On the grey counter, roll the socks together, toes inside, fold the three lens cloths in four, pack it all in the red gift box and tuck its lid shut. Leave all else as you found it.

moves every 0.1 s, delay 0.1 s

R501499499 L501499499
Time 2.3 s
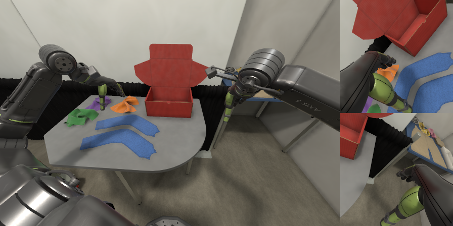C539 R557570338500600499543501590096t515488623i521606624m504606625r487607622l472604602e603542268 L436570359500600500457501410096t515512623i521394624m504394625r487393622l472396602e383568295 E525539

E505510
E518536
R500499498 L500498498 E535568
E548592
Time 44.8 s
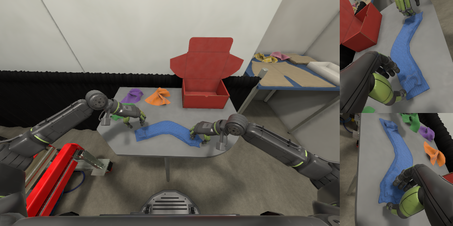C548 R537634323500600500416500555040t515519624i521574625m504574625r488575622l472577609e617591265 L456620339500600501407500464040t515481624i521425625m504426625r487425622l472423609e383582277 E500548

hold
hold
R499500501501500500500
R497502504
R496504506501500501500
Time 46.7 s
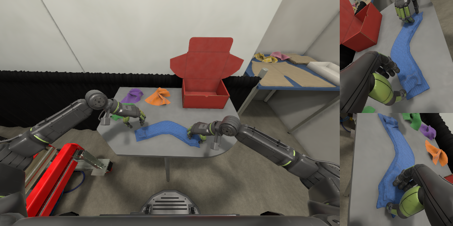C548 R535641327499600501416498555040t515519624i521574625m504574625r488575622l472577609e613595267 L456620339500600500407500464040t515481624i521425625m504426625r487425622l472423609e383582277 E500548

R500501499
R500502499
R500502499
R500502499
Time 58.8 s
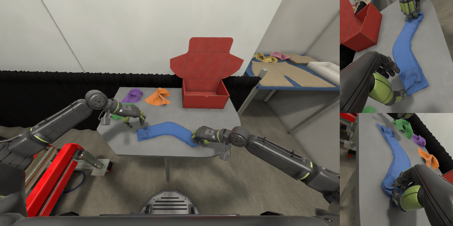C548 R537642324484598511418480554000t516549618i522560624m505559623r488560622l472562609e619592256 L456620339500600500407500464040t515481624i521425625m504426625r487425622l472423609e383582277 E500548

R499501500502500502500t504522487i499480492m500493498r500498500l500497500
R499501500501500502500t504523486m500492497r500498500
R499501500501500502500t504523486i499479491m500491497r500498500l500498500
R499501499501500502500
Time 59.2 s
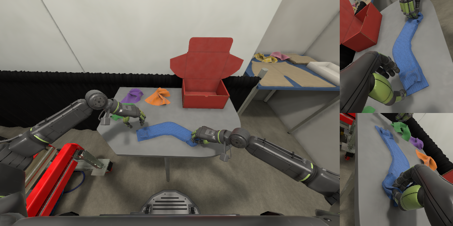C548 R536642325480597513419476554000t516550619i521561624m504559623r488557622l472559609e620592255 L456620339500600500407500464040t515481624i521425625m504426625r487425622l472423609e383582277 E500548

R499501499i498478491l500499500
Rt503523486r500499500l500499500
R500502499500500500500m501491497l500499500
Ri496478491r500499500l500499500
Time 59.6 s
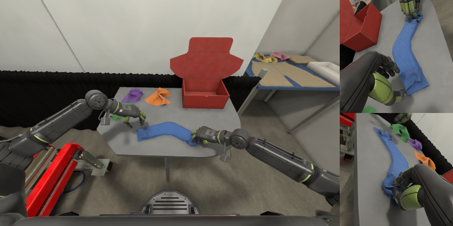C548 R536642325478596515420474553000t516551619i523560625m504558624r488556621l472558609e620592255 L456620339500600500407500464040t515481624i521425625m504426625r487425622l472423609e383582277 E500548

Rt504524485l500499500
Rr500499500l500499500
Ri501477490m501490496
hold
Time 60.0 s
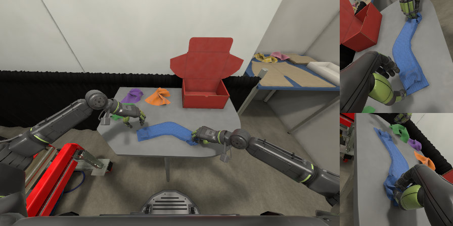C548 R536642325478596515420473553000t514550619i518560625m504558624r488555621l472557609e620592255 L456620339500600500407500464040t515481624i521425625m504426625r487425622l472423609e383582278 E500548

Rl500499500
R500502498t504524485i494479491r500499500
Ri492482492
Rm500489495
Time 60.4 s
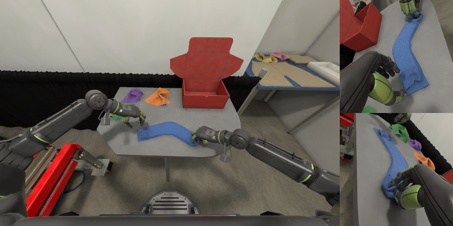C548 R536642325478596515420473553000t515552618i527556624m504558625r488554621l472556609e620592255 L456620339500600500407500464040t515481624i521425625m504426625r487425622l472423609e383582277 E500548

Rt505524485i493481491r500499500l500499500
Ri494480491
hold
Ri496478490m502488495r500499500
Rl500499500
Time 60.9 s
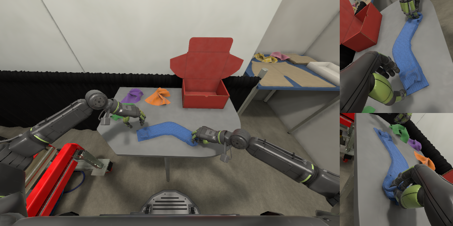C548 R536642325478596515420473553000t514553619i525557625m503559625r488553622l472555609e620592255 L456620339500600500407500464040t515481624i521425625m504426625r487425622l472423609e383582278 E500548

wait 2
Rt508524485m502486494
hold
R499499499498499498500
R499495500496499495500r500499500
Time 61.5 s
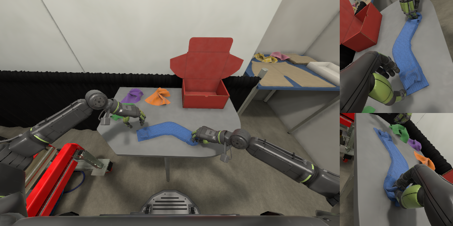C548 R536642325478596515420474553000t511553618i520558625m503560626r488553622l472554609e620592255 L456620339500600500407500464040t515481624i521425625m504426625r487425622l472423609e383582278 E500548

R497490501494500492500i500476489
R496486501493500489500
R496486501492500488500
R496489501492500487500
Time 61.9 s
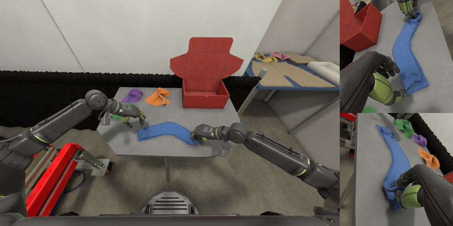C548 R535638325491599506417489555000t512553618i521558625m504561627r488553622l472554609e617592263 L456620339500600500407500464040t515481624i521425625m504426625r487425622l472423609e383582277 E500548

R495490502492500487500
R495492503492500488500
R494493504492500488500
R493494503492500487500
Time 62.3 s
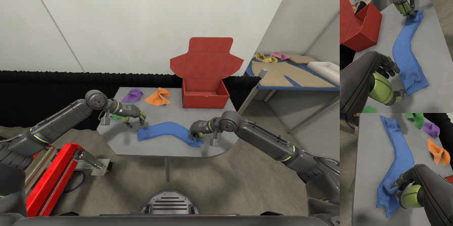C548 R535635326507600495417509555000t512553618i521558626m504561627r488553622l472554609e612593272 L456620339500600500407500464040t515481624i521425625m504426625r487425622l472423609e383582277 E500548

R493496503492500487500
R494498503492499488500
R494499503492499488500
R494499503493500488500
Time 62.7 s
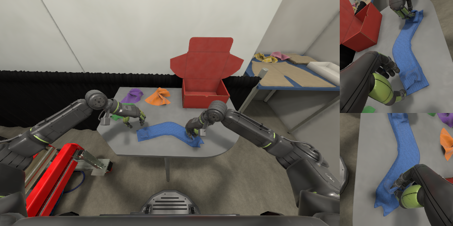C548 R532634327527594481421533551000t512553618i521558626m504561627r488553622l472554609e599592286 L456620339500600500407500464040t515481624i521425625m504426625r487425622l472423609e383582277 E500548

R494500503493500487500
R494500503492500487500
R493500503492500488500
R493501503492500488500
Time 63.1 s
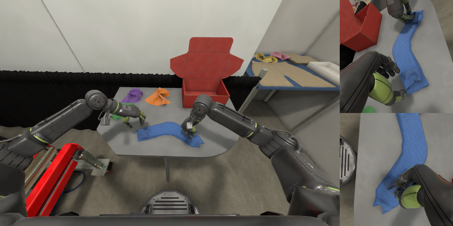C548 R530634328544585470429553546000t512554618i521558626m504561627r488552622l472554609e588591296 L456620339500600500407500464040t515481624i521425625m504426625r487425622l472423609e383582277 E500548

R493501503492500487500e472491519
R493501503493500487500e474486519
R495501503494500490500e479485516
R497500502496500493500e484489511
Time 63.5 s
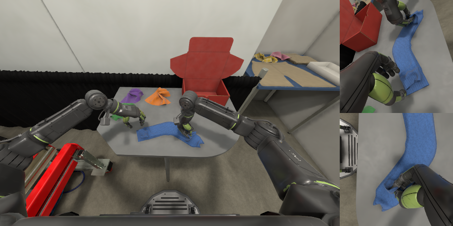C548 R528634330557573462439569540000t512554618i521558626m504561627r488552622l472554609e580587302 L456620339500600500407500464040t515481624i521425625m504426625r487425622l472423609e383582277 E500548

R499499500498500496500
hold
hold
hold
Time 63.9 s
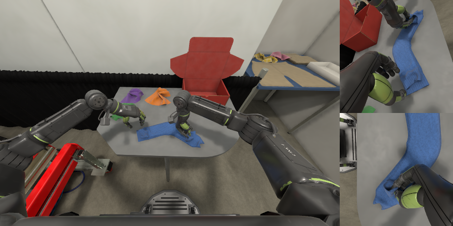C548 R527634330562567459444574537000t512554618i521559626m504561627r488552622l472554609e576584304 L456620339500600500407500464040t515481624i521425625m504426625r487425622l472423609e383582277 E500548

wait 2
R501501500
hold
R501500499
hold
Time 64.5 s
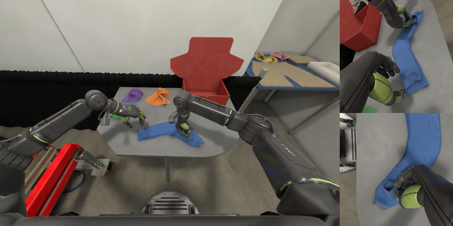C548 R527634330562567459444574537000t512554618i521559626m504561627r488552622l472554609e576585304 L456620339500600500407500464040t515481624i521425625m504426625r487425622l472423609e383582277 E500548

hold
R499500500499499499500e497495503
R497501502498499498500e493493505
R496502503e490493506
R496504503499500498500e491495504
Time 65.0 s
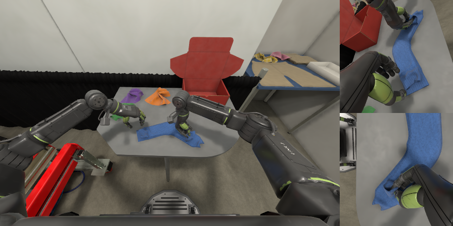C548 R527635331563565458445576535000t512554618i521559626m504561627r488552622l472554609e574583306 L456620339500600500407500464040t515481624i521425625m504426625r487425622l472423609e383582277 E500548

R496505502e492498503
R497506501
R499505500
R500504499
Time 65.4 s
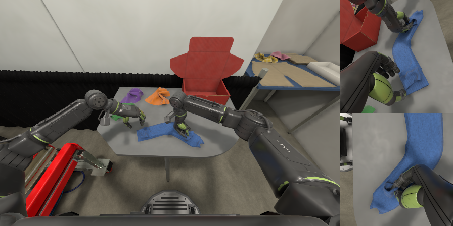C548 R525637332564564458446577535000t512554618i521559626m504561627r488552622l472554609e571582307 L456620339500600500407500464040t515481624i521425625m504426625r487425622l472423609e383582277 E500548

R500502499
hold
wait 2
R500499500
R499498501
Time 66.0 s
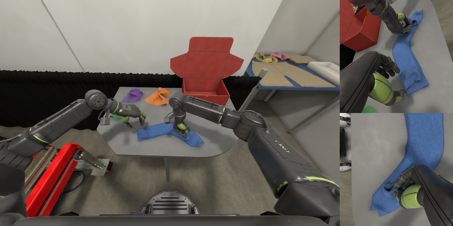C548 R525638332564564458446577535000t512553618i521558626m504561627r488552622l472554609e571582307 L456619339500600500407500464040t515481624i521425625m504426625r487425622l472423609e383582277 E500548

R497497502
R496497502
R495498502
R495499503
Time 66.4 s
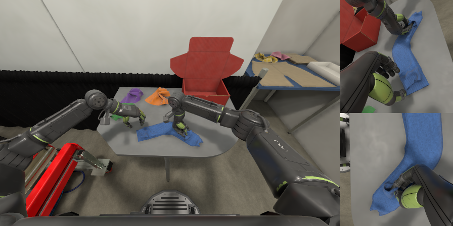C548 R523637333564564458446577535000t512554618i521558626m504561627r488552622l472554609e569582307 L456620339500600500407500464040t515481624i521425625m504426625r487425622l472423609e383582277 E500548

R496499502
R497499501
hold
hold
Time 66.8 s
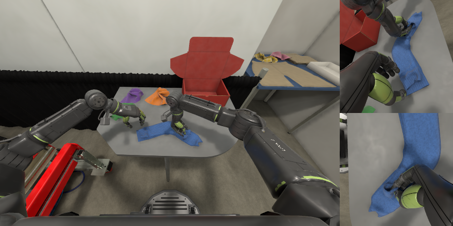C548 R521637335564564458446577535000t512554618i521558626m504561627r488552622l472554609e566582308 L456619339500600500407500464040t515481624i521425625m504426625r487425622l472423609e383582277 E500548

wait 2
R501498500
Rt507516491i499481492m500487494r500501500l500501500
R501497499t505499501i499491497m500493497r500504500l500504500
Rt503482505i499500499m500499498r500508500l501506500
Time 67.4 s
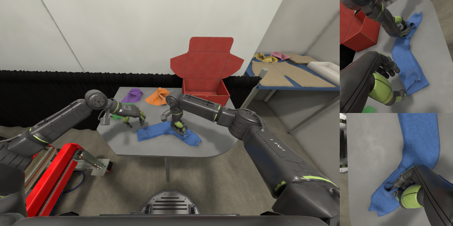C548 R521637335564564458446577535000t512554618i522558626m504561627r488552622l472554609e566581308 L456619339500600500407500464040t515481624i521425625m504426625r487425622l472423609e383582277 E500548

R501497499t503479506i498502500l500506500
R501497499t504475506i499504499m501501498r500507500l500507500
R501497499t502484503i500505500m500503500
Rt500495501i500503500l500504500
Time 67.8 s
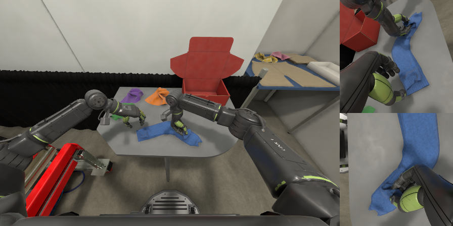C548 R521636335564564458446577535014t515532624i521560625m504560625r488561622l472562609e566581308 L456619339500600500407500464040t515481624i521425625m504426625r487425622l472423609e383582277 E500548

R501498499t500501500
hold
Rt500503499
hold
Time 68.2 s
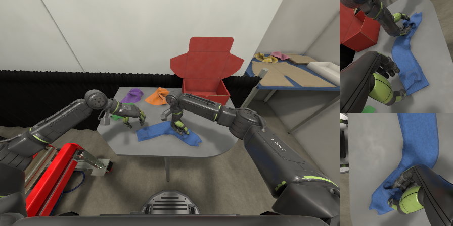C548 R521636335564564458446577535016t515532624i521563625m504562625r488563622l472565609e566581308 L456619339500600500407500464040t515481624i521425625m504426625r487425622l472423609e383582277 E500548

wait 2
R499499500
R496499502
R494499504
R493498504
R493497503
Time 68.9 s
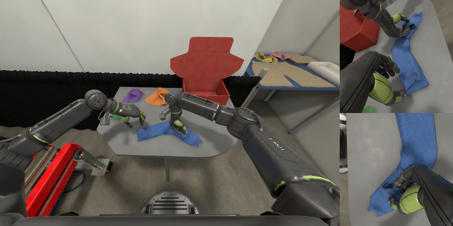C548 R519636336564564458446577535016t515532624i521563625m504562625r488563622l472565609e563580309 L456619339500600500407500464040t515481624i521425625m504426625r487425622l472423609e383582277 E500548

R494497503r500497500l500496500
R496495503501500502500r500498500l500498500
R497493502503500505500t500498500i500501500m500502500r500501500l500501500
R498490501505500507500t500497500i500502500r500504500l501505500
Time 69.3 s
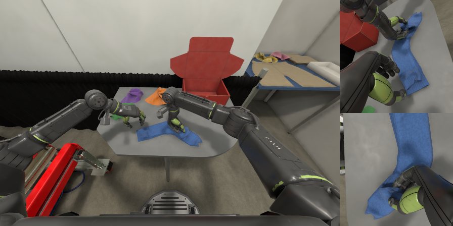C548 R516634338563565458445576535016t515532624i521563625m504562625r488561622l472563609e562580309 L456620339500600500407500464040t515481624i521425625m504426625r487425622l472423609e383582277 E500548

R498489501506500509500m500503500r500505500
R500490500505501508500i500502500
R500492499504501506500m500501500l500501500
hold
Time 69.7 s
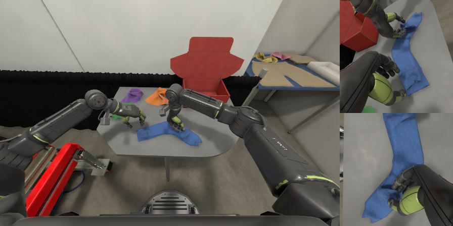C548 R515631339555575464437566541021t515529624i521565625m504565625r488566622l473567609e568580308 L456619339500600500407500464040t515481624i521425625m504426625r487425622l472423609e383582277 E500548

R501498499501500501500
hold
hold
hold
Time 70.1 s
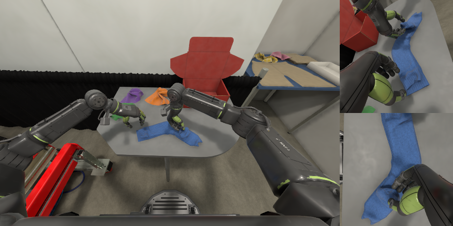C548 R515630339554577465436564542022t515529624i521565625m504566625r488566622l473567609e569580308 L456620339500600500407500464040t515481624i521425625m504426625r487425622l472423609e383582277 E500548

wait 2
R505495497502500503500
R510490494504500507500
R516488490506500510500
R519489488507499512500
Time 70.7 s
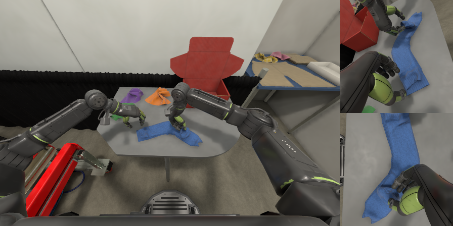C548 R518627337547583469431556545022t515529624i521565625m504566625r488566622l473567609e578580305 L456620339500600500407500464040t515481624i521425625m504426625r487425622l472423609e383582277 E500548

R520492488508500513500
R519497488509500514500
R520501488509500514500e543505471
R520503488508500514500
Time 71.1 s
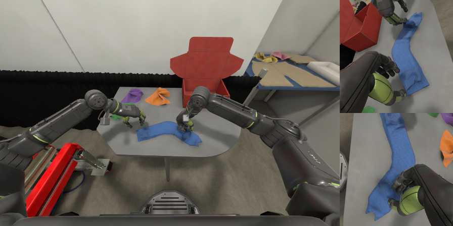C548 R525627332529594481421534551022t515529624i521565625m504566625r488566622l473567609e596583295 L456620339500600500407500464040t515481624i521425625m504426625r487425622l472423609e383582277 E500548

R520504488508500513500
R519507488508500513500l500501500
R517509489508500513500
R515512490508500512500t500498500i500501500m500501500r500501500
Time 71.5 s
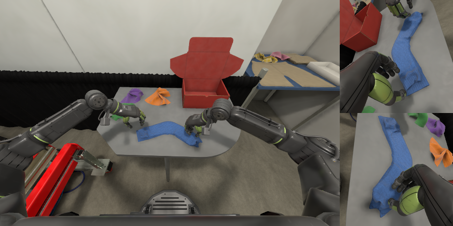C548 R532630328510599494417512554022t515529624i521565625m504566625r488566622l473568609e611585279 L456620339500600500407500464040t515481624i521425625m504426625r487425622l472423609e383582277 E500548

R513517492507500511500l500501500
R510521494506500509500
R505519496503500505500
R501514498501500502500
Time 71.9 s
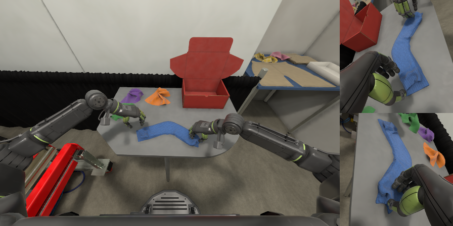C548 R536638326497600502416497554025t515527624i521566625m504566625r488567622l473569609e618586268 L456620339500600500407500464040t515481624i521425625m504426625r487425622l472423609e383582277 E500548

R500507499
Rr500496500l500496500
Rt500506499i500497499m500498499r500494500l500495500
Rt501512498i500494499m500497499r500495500
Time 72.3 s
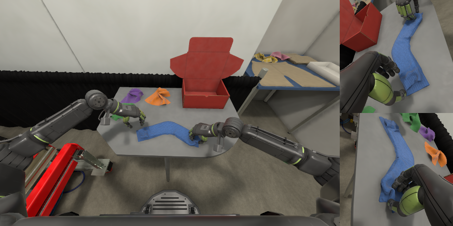C548 R536640326497600502416496554024t515527624i521566625m504566625r488565622l472567609e618587267 L456620339500600500407500464040t515481624i521425625m504426625r487425622l472423609e383582277 E500548

Rt501514496i500493498m500496499
Rt501510497r500498500l500498500
R499498500t500502500i500498500m500498500r500498500l500497500
Rt499496502i500501501
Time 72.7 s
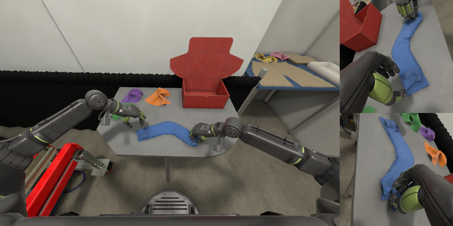C548 R536640326497600502416496554006t516540621i521560623m504562624r488561622l472563609e618587268 L456620339500600500407500464040t515481624i521425625m504426625r487425622l472423609e383582277 E500548

Rt499494502i500502501r500498500
Ri500501501m500500501r500498500l500498500
Rt500496501
Ri500501500
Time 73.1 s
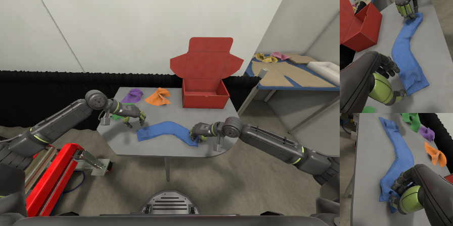C548 R536640326497600502416496554012t515534623i521561625m504562625r488558622l472560609e617587268 L456620339500600500407500464040t515481624i521425625m504426625r487425622l472423609e383582277 E500548

Rt500498501i500501500r500499500
R500500499t500498501
R500501499
R500502499
R500502499l500499500
R500502499
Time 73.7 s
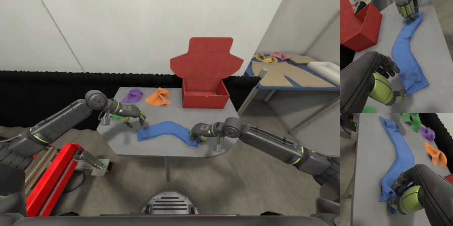C548 R536640326497600502416496554016t515532624i521562625m504562625r488557622l472560609e617587268 L456620339500600500407500464040t515481624i521425625m504426625r487425622l472423609e383582277 E500548

R500502499
R500502499
R500502499
R500503499
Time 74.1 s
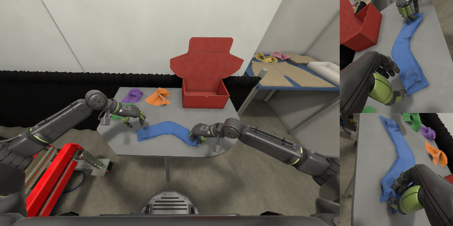C548 R536641326497600502416496554015t515532624i521562625m504562625r488557622l472559609e617588268 L456620339500600500407500464040t515481624i521425625m504426625r487425622l472423609e383582277 E500548

hold
R500502499
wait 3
R500500499
R500498499
R500496499500501500500t500499500i500502500m500502500r500502500l500503500
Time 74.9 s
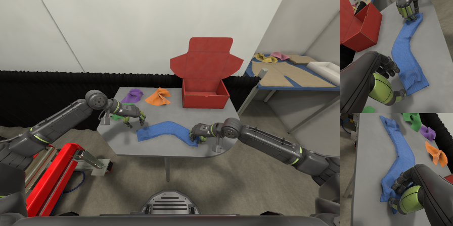C548 R535641326497600502416496554015t515532624i521562625m504561625r488557622l472559609e617588268 L456620339500600500407500464040t515481624i521425625m504426625r487425622l472423609e383582277 E500548

R499493500t500496500i500504500m500504500r500507500l500507500
R499493500t500495500i500505500m500505500r500509500l500510500
R498494500500500500500t500495500i500505500m500505500r500510500l500509500
R498495500r500506500l500506500
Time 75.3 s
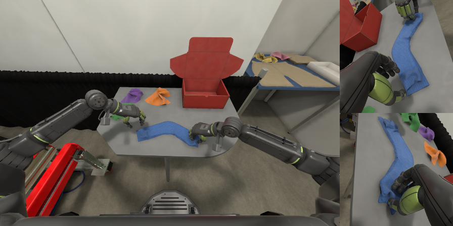C548 R535639326497600502417496555021t515529624i521565625m504565625r488563622l472565609e617587268 L456620339500600500407500464040t515481624i521425625m504426625r487425622l472423609e383582277 E500548

R497496501t500497500i500503500m500503500r500504500l500504500
R496497501r500502500
R496497502t500497500i500503500m500503500r500503500l500503500
R495497503
